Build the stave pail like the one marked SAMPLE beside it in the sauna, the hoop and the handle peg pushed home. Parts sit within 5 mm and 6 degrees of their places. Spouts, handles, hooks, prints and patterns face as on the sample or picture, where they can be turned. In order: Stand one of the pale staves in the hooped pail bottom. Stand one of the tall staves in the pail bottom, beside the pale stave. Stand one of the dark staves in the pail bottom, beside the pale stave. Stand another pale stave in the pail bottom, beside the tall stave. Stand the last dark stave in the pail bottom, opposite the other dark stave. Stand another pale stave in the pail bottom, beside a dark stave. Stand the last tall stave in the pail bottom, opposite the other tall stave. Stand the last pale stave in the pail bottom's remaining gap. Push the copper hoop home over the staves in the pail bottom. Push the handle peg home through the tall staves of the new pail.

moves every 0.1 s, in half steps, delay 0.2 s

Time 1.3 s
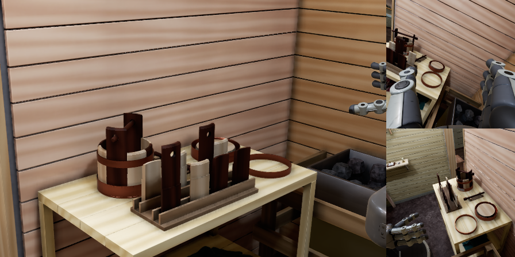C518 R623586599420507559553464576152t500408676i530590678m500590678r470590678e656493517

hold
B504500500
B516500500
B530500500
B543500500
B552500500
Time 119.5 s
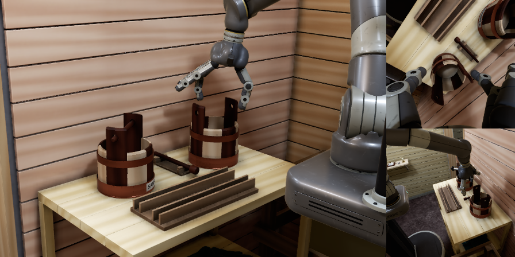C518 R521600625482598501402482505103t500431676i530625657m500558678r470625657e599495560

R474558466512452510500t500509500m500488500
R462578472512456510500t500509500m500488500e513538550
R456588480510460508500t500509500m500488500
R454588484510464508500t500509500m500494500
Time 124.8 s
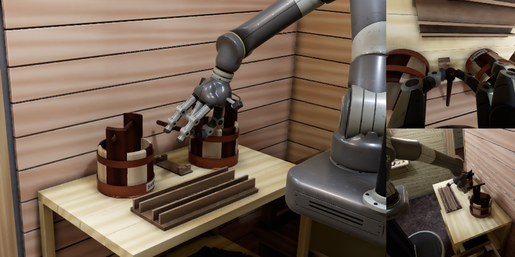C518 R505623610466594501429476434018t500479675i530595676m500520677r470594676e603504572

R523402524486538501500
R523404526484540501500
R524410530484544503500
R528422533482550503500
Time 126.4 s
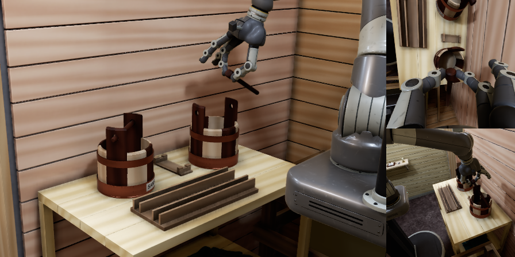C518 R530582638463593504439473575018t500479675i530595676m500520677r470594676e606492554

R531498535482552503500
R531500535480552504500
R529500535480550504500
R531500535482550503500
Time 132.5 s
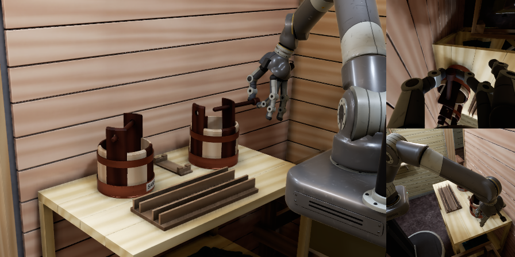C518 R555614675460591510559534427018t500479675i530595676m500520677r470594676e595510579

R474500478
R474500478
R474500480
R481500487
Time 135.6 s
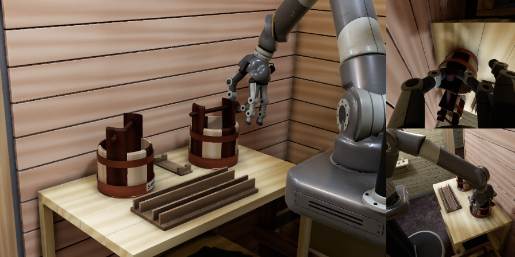C518 R536614661460591510559534427018t500479675i530595676m500520677r470594676e587503570

R493500493e500498498
Re498498498
hold
hold
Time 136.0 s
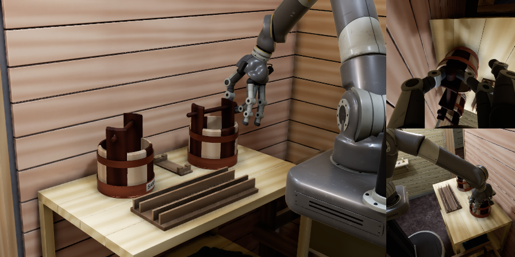C518 R535614659459591510559535427018t500479675i530595676m500520677r470594676e587502570

hold
R500500502
R505500505
R509500506
R512498508
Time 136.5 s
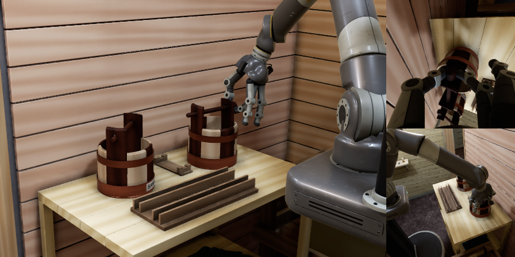C518 R534614659459591510559534427018t500479675i530595676m500520677r470594676e587502570

R512498508
R509500506
hold
R502500502
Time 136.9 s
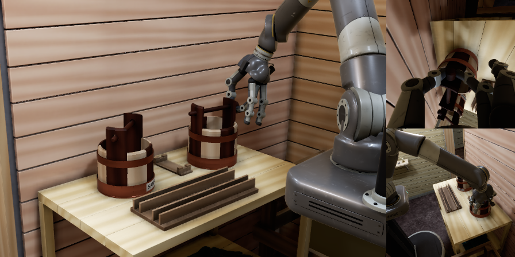C518 R536613661459591510559534427018t500479675i530595676m500520677r470594676e588503571

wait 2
Rt500520492m500467484
Rt500507498m500488496
Rt500499500m500501500
Rt500498500m500502500
Rt500497500m500503500
Rt500496500m500503500
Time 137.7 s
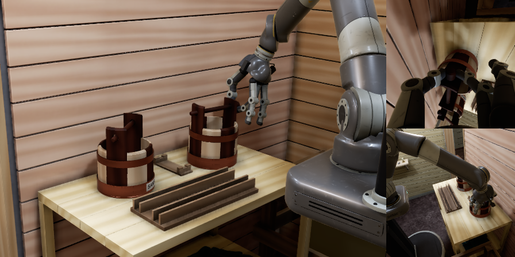C518 R537613661459591510559534427020t500477675i530595676m500521678r470594676e588503571

Rt500494500i500514493m500506500r500514493
Ri500520489m500505500r500520489
Ri500520488
Ri500516489r500515489
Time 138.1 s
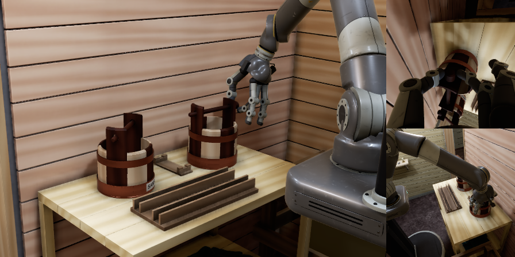C518 R537614661459591510559534427029t500473675i530598675m500525678r470597675e588503571

Ri500511491r500512491
Ri500507494
Rr500506496
Ri500502498
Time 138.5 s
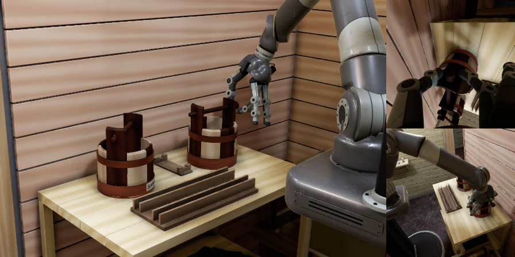C518 R537614661459591510559534427035t500470675i530620661m500528678r470618662e588503571

hold
R500496500t500495500i500501499m500504500r500501499
R504480501
R507460505
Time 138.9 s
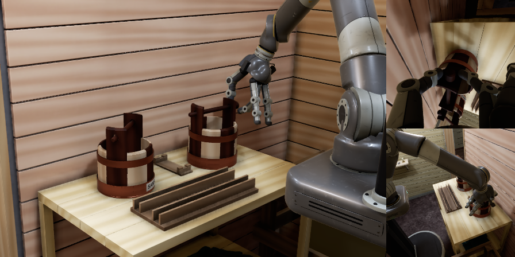C518 R537613661459591510559534427035t500470675i530624657m500528678r470624657e588503571

R511446504
R514440501
R523430494
R532420488e520474466
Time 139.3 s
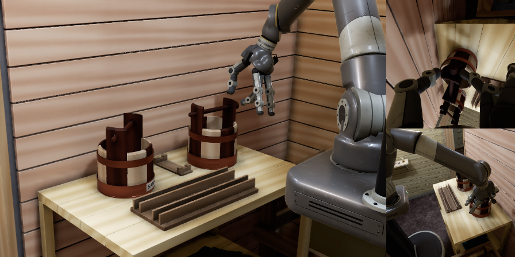C518 R539604662459591510559535427044t500465675i530624657m500532678r470625657e588501568

R538416485
R540420485
R534428486
R526440489
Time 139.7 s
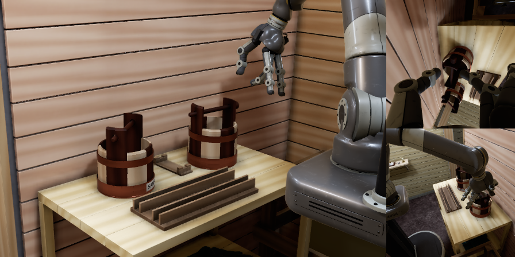C518 R546586659459591510559535427044t500465675i530624657m500532678r470625657e591495561

R515464495
hold
hold
hold
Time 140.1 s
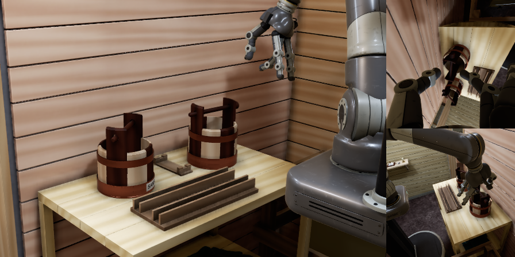C518 R551576657459591510559535427044t500465675i530624657m500532678r470625657e593492555

R500500498
hold
hold
hold
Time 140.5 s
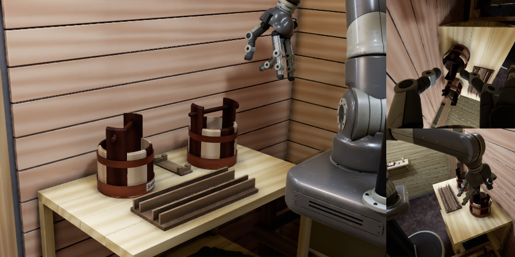C518 R551576657459591510559534427044t500465675i530624657m500532678r470625657e593492555

hold
hold
hold
hold
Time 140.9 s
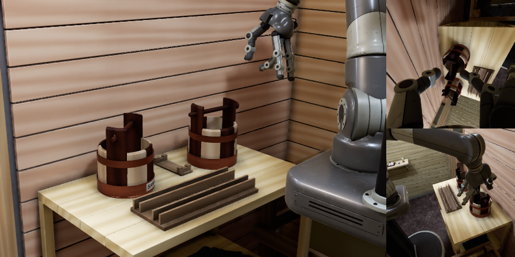C518 R551576657459591510559534427044t500465675i530624657m500532678r470625657e593492555

hold
hold
hold
hold
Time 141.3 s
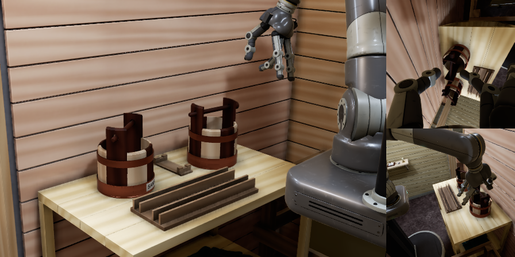C518 R551576657459591510559534427044t500465675i530624657m500532678r470625657e593492555

done
